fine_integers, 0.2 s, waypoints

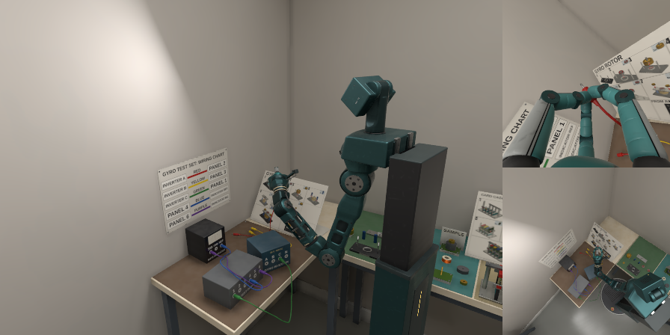R 530 -56 353, 74 -67 -5, -10 -4 -99, 0, tips 0 0 143, 10 6 149, -10 6 149. Base. Camera -456 961 867, 72 -62 -31, -67 -75 -4
53030,-5590,35279,-8871,17553,-17510,0,0,-5,14313,982,567,14934,-1040,600,14911,0,0,0

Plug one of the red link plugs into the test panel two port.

50691,-7755,38460,-6528,18977,-17690,2370,100,1086,13431,-2317,-1332,11638,2163,-802,12308,3,-1,-1
